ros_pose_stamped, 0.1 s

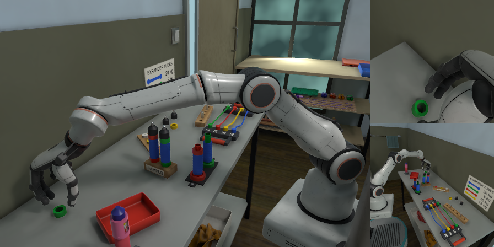R 619 599 57, 1 0 -100, 89 46 1, 55, tips 21 28 177, 34 104 178, 9 105 178, -14 57 93, -31 56 84. Base. Camera -74 828 567, 61 -68 -41, -75 -66 -1
pose: {position: {x: 0.6189, y: 0.5991, z: 0.0566}, orientation: {x: 0.521, y: 0.853, z: 0.004, w: 0.003}}
gripper: {position: 0.0549}
thumb: {thumb_x: 0.0210, thumb_y: 0.0280, thumb_z: 0.1768}
index: {index_x: 0.0341, index_y: 0.1039, index_z: 0.1784}
middle: {middle_x: 0.0085, middle_y: 0.1046, middle_z: 0.1781}
ring: {ring_x: -0.0143, ring_y: 0.0571, ring_z: 0.0935}
little: {little_x: -0.0307, little_y: 0.0556, little_z: 0.0844}
base: {forward: 0.0000, left: 0.0000, turn_left: 0.000}

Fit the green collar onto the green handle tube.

pose: {position: {x: 0.6224, y: 0.6015, z: 0.0461}, orientation: {x: 0.521, y: 0.853, z: 0.004, w: 0.003}}
gripper: {position: 0.0430}
thumb: {thumb_x: 0.0210, thumb_y: 0.0339, thumb_z: 0.1768}
index: {index_x: 0.0341, index_y: 0.0972, index_z: 0.1784}
middle: {middle_x: 0.0085, middle_y: 0.0998, middle_z: 0.1780}
ring: {ring_x: -0.0143, ring_y: 0.0570, ring_z: 0.0935}
little: {little_x: -0.0304, little_y: 0.0557, little_z: 0.0843}
base: {forward: -0.0001, left: 0.0000, turn_left: 0.000}
